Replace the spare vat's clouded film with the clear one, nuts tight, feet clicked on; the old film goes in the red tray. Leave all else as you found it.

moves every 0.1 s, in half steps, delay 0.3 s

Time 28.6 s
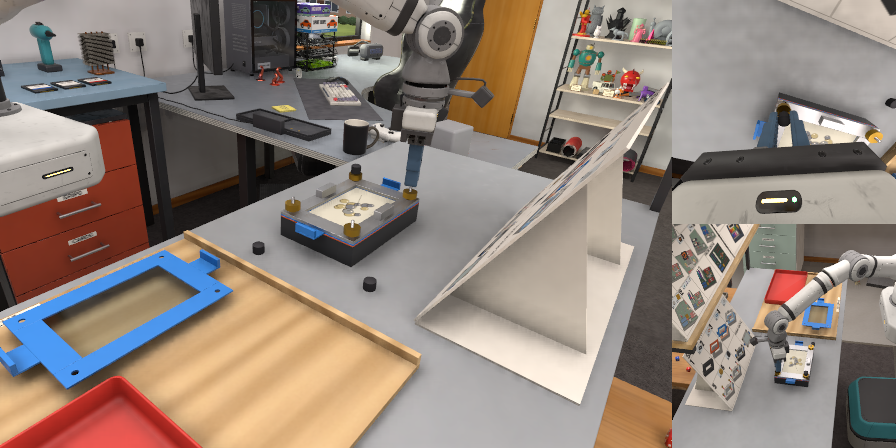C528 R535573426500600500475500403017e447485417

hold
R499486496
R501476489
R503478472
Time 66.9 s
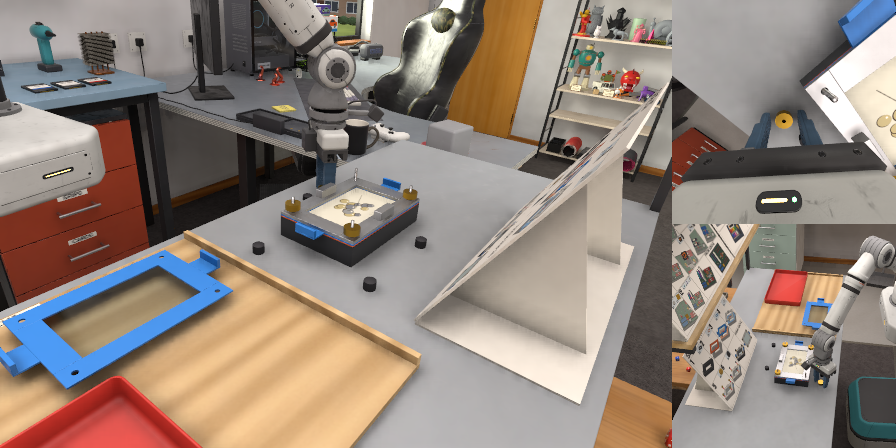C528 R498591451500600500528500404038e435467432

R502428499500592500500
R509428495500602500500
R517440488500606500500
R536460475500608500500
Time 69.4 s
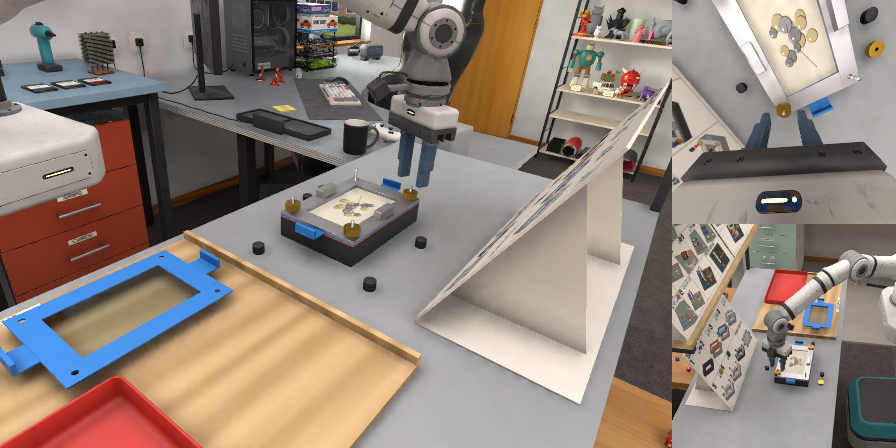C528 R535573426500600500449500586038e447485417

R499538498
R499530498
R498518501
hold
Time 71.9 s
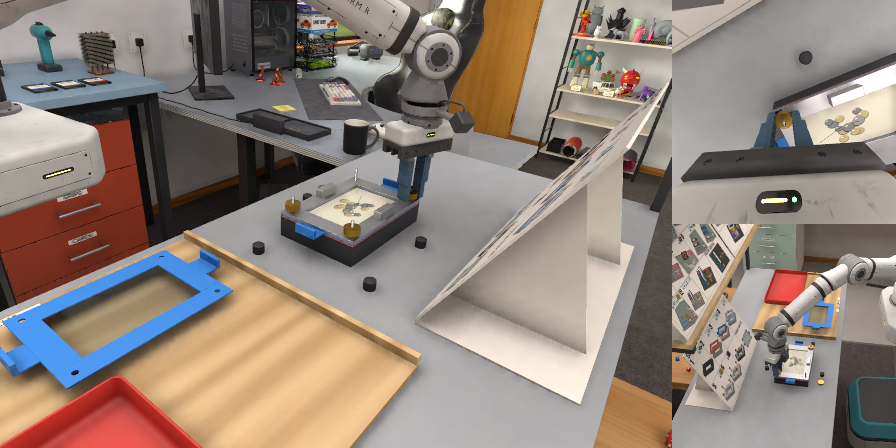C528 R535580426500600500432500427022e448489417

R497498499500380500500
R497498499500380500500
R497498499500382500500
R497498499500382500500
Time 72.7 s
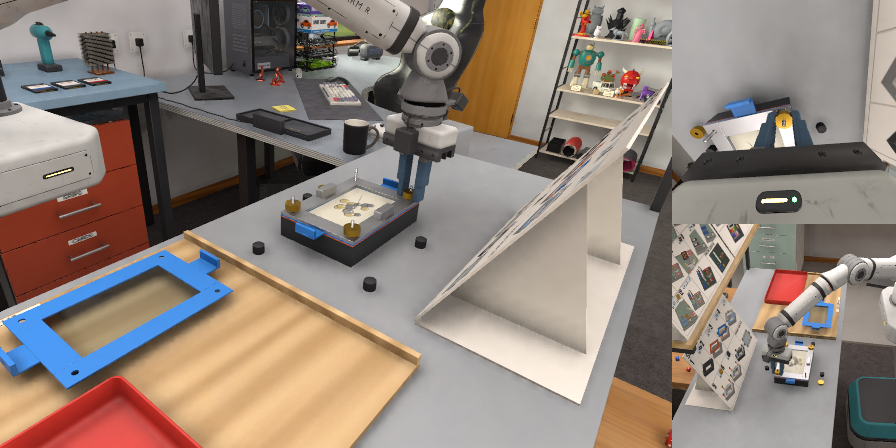C528 R535580426500600500589500454022e448488417

R499498498500382500500
R499498498500382500500
R499498498500380500500
R499498498500380500500
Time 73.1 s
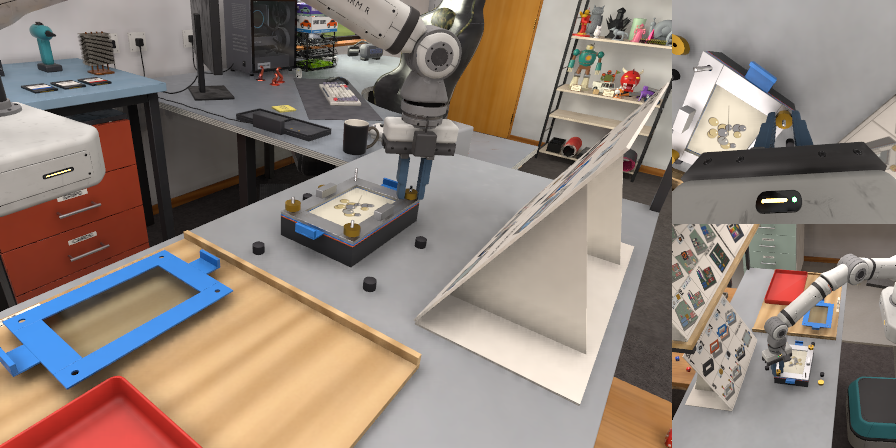C528 R535580426500600500596500528022e448488417

R499498498500382500500
R499498498500390500500
R499498498500430500500
R500498500500472500500
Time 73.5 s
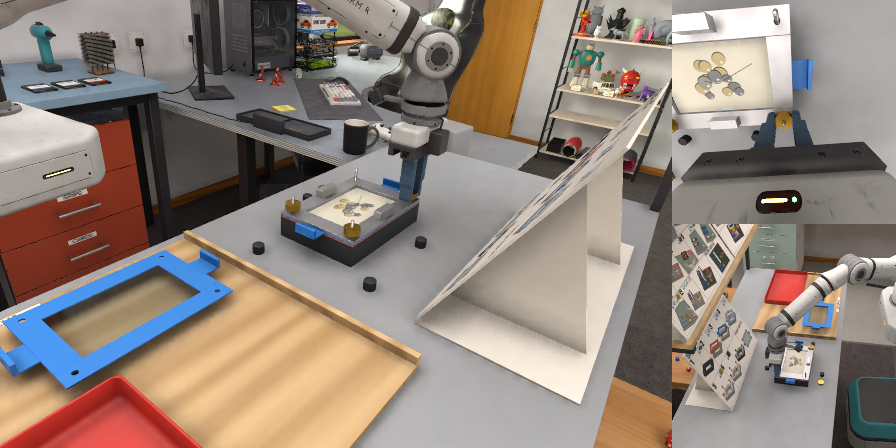C528 R535580426500600500540500592022e448488417

hold
hold
hold
hold
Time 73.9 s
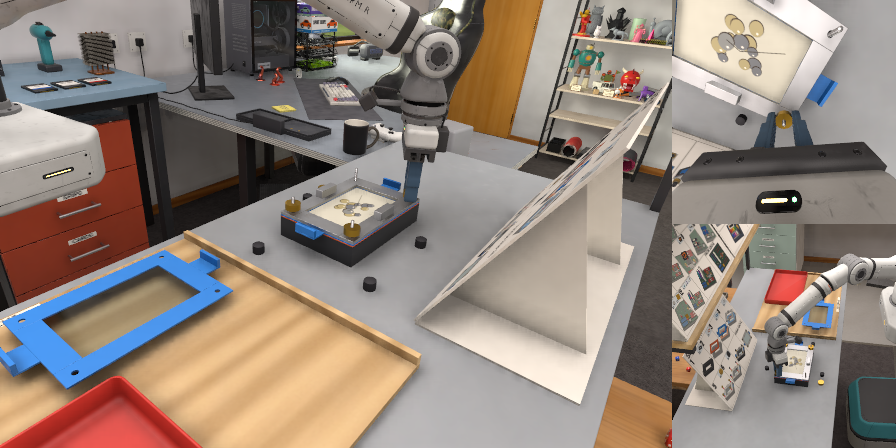C528 R535580426500600500509500600022e448488418

hold
hold
R500496500
hold
hold
R500496500500500500510
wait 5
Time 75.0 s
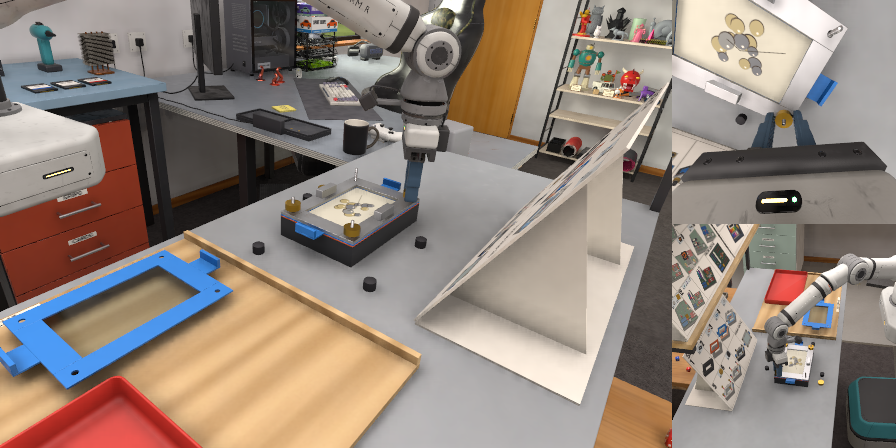C528 R535580426500600500509500600032e448488418

R497500499500526500500
R499500498500572500500
R500500500500604500500
R500500500500616500500
R498500501500616500500
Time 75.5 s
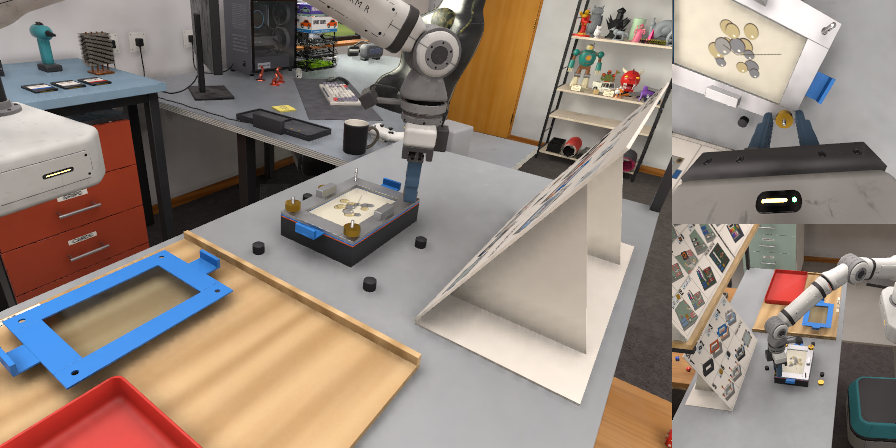C528 R535580426500600500532500595032e448488417

R500500500500616500500
R500500500500618500500
R500500500500618500500
R500498500500616500500
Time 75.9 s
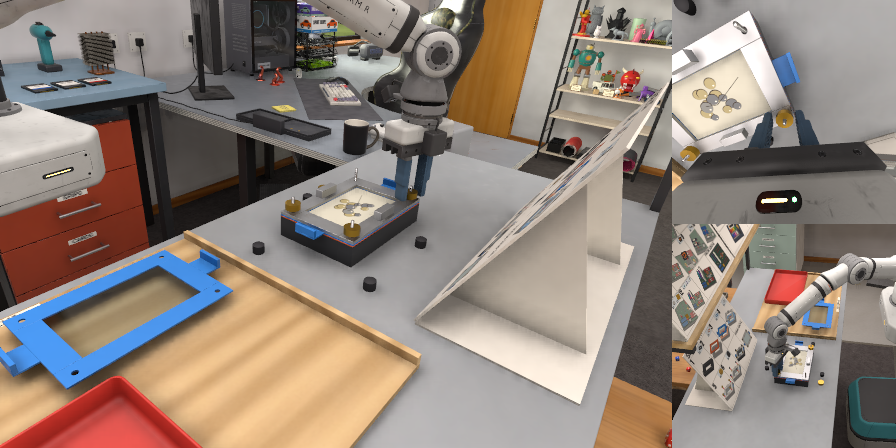C528 R535580426500600500592500538032e448488417

R500498500500616500500
R500498500500618500500
R498500501500618500500
R498500501500616500500
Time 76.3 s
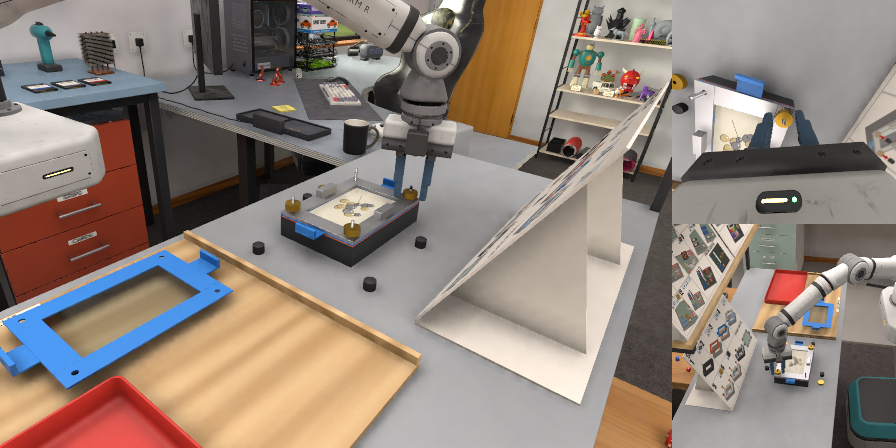C528 R535580426500600500584500446032e448488417

R498500501501616502500
R500500500501616502500
R500500500500616500500
R500498500500618500500
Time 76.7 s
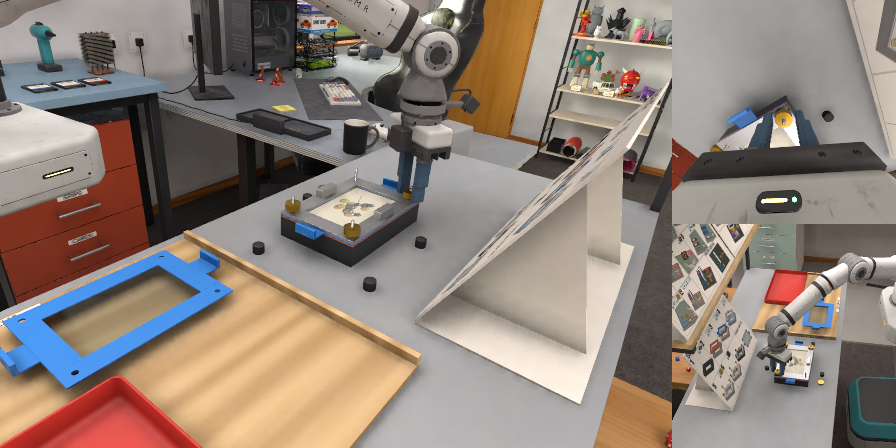C528 R535580426500600500525500403032e448488417

R500498500500618500500
R500500500500616500500
R500500500500616500500
R500498500500616500500
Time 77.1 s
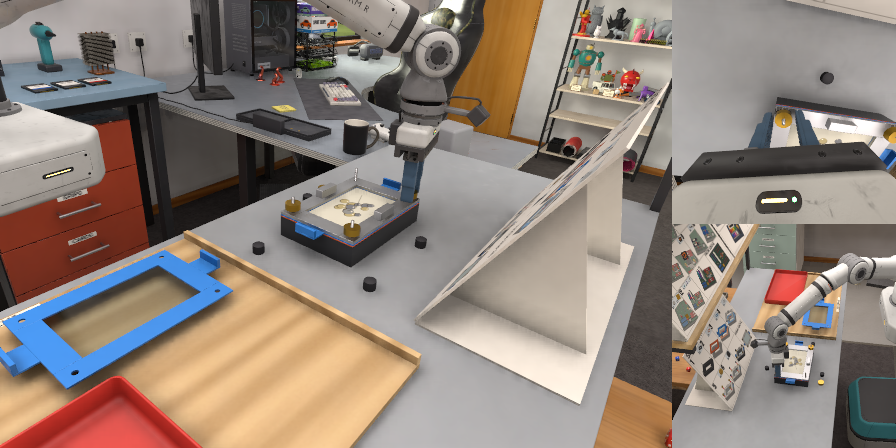C528 R535580426500600500443500418032e448488417

R500498500500618500500
R500500500500592500481
R498500501500546500500
hold
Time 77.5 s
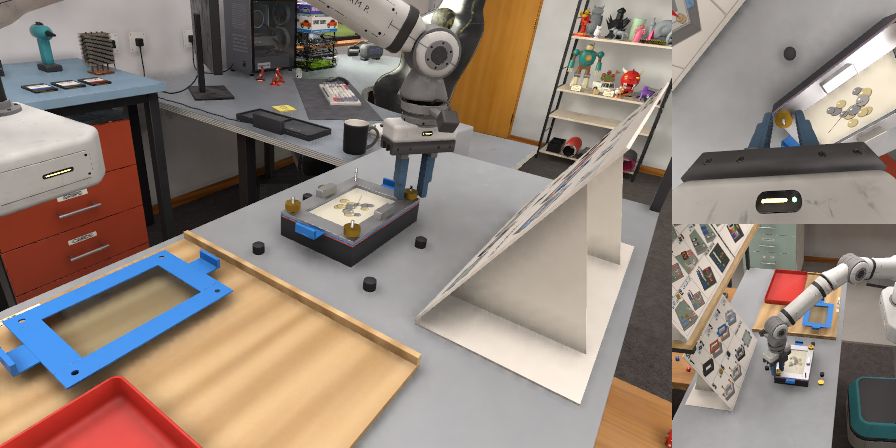C528 R535580426500600500401500490032e448488417

hold
hold
R500500500
R500500500500474500500
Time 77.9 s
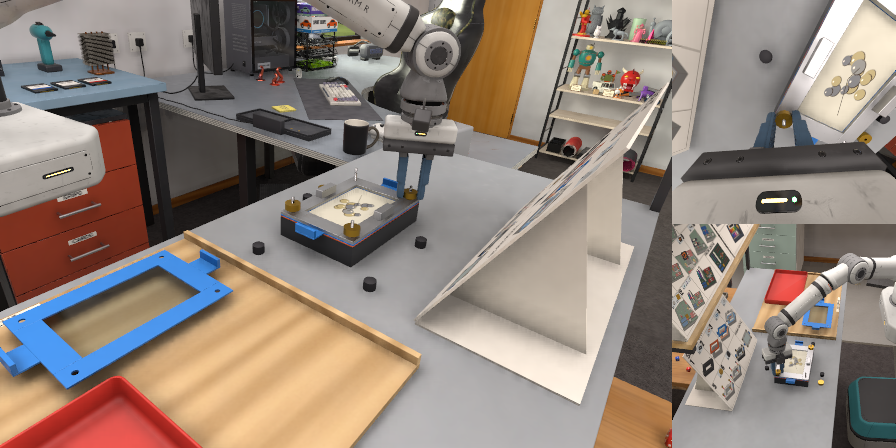C528 R535580426500600500400500510023e448488417

R500500500500428500500
R500500500500396500500
R500500500500386500500
R498500501500384500500
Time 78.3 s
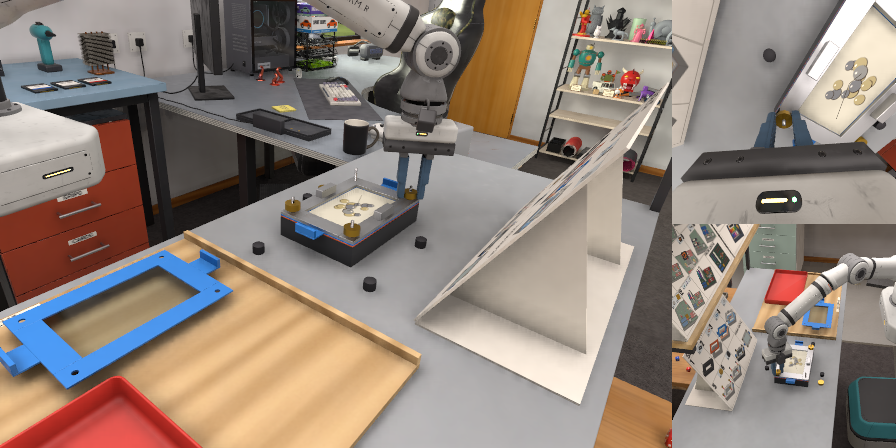C528 R535580426500600500403500476022e448488417

R498500501500382500500
R498500501500382500500
R498500501500384500500
R497500499500384500500
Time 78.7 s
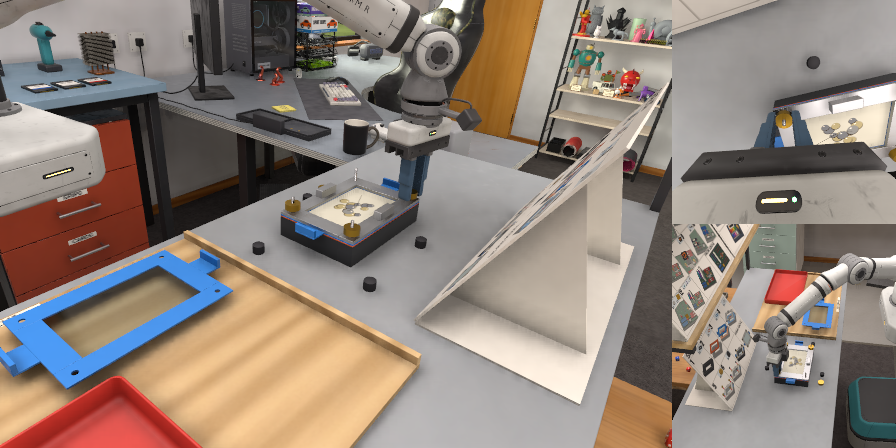C528 R535580426500600500445500417022e448488417

R497500499500382500500
R497500499500382500500
R497500499500384500500
R497500499500384500500
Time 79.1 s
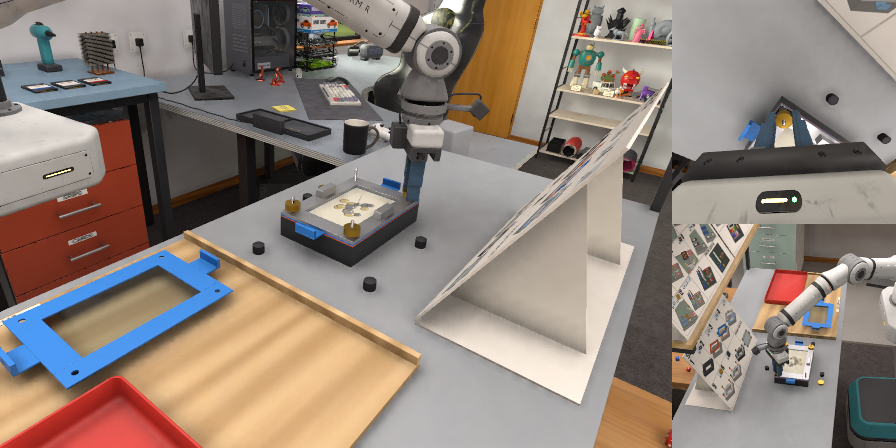C528 R535580426500600500527500404022e448488417

R499500498500382500500
R499500498500382500500
R499500498500384500500
R499500498500384500500
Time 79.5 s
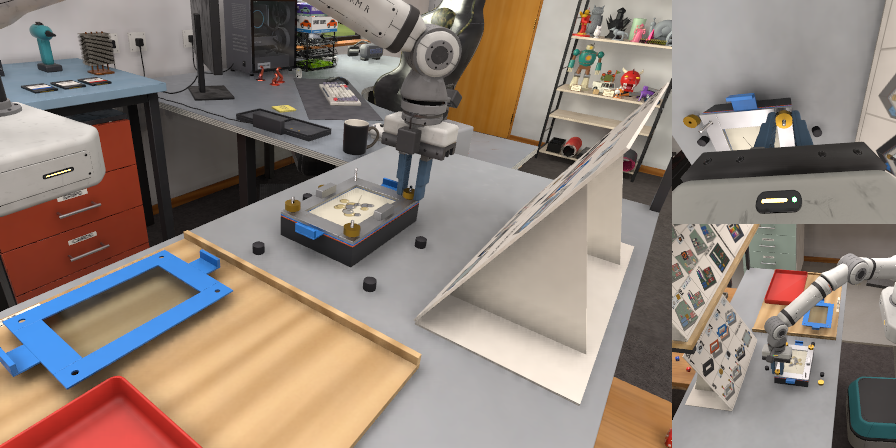C528 R535580426500600500590500457022e448488418

R499500498500382500500
R499500498500382500500
R499500498500384500500
R501500497500384500500
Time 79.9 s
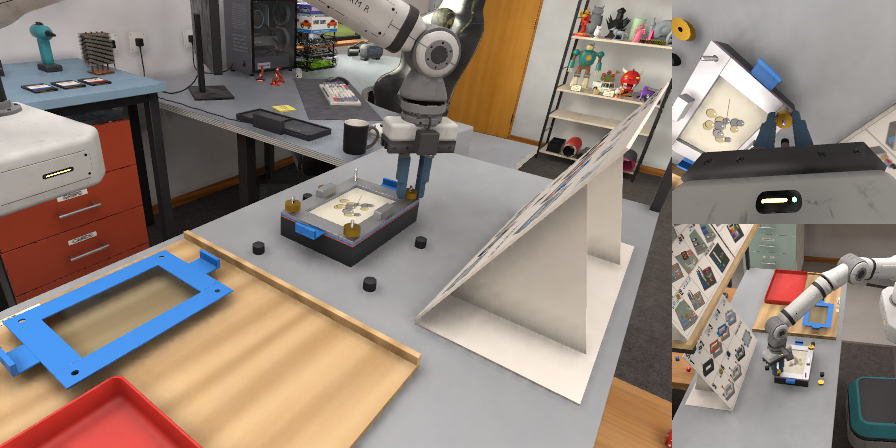C528 R535580426500600500592500540022e448488418

R501500497500382500500
R501500497500408500500
R501500497500454500500
hold
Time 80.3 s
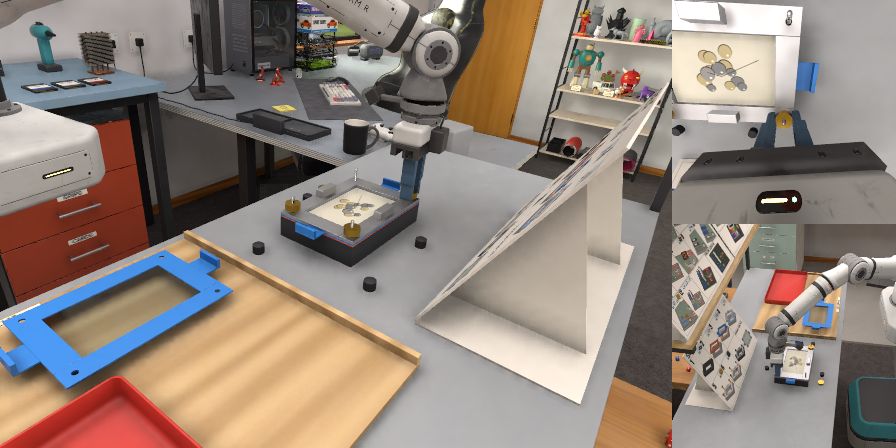C528 R535580426500600500529500596022e448488418

hold
R502500499500502500510
hold
hold
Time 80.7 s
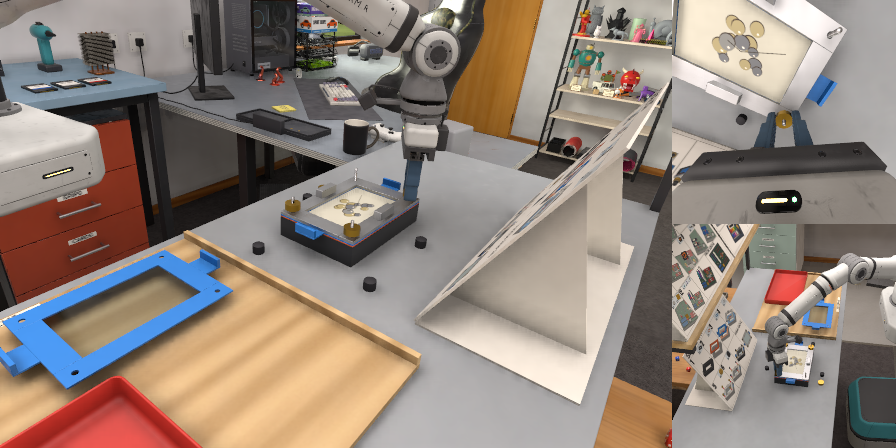C528 R535580426500600500509500600022e448488417

hold
R498498501500508500500
R498498501500548500500
R500498500500590500500
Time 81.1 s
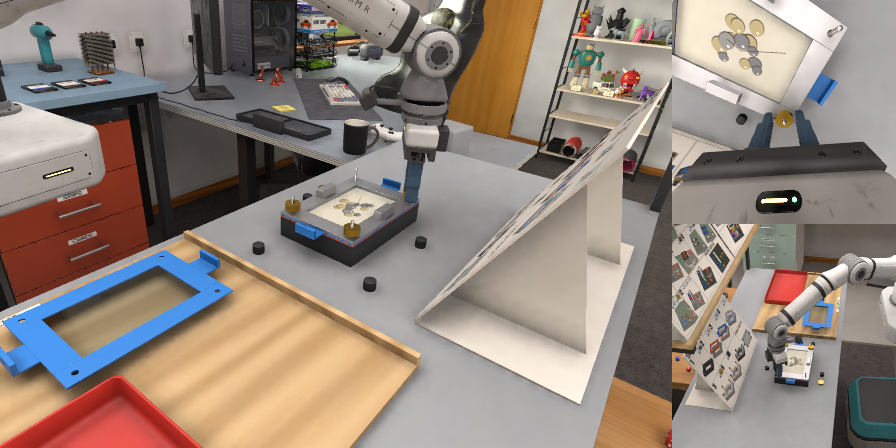C528 R535580426500600500510500599032e448488417

R500500500500612500500
R500500500500616500500
R500500500500618500500
R500500500500618500500
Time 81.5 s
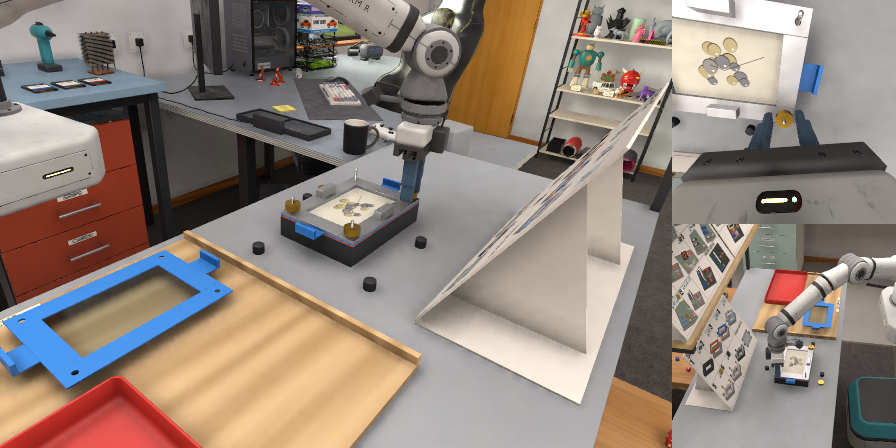C528 R535580426500600500560500580032e448488417

R500500500500616500500
R500498500500616500500
R498498501500616500500
R498500501500618500500
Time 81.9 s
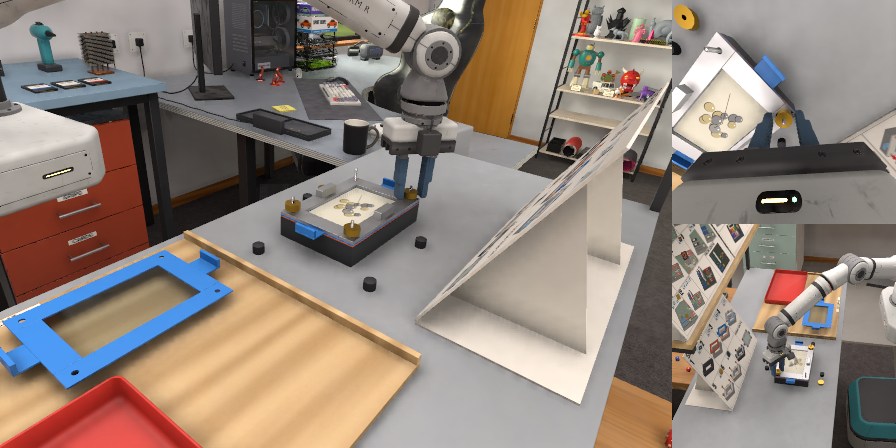C528 R535580426500600500600500507032e448488417

R500500500500618500500
R500500500501616502500
R500500500501616502500
R500500500500616500500
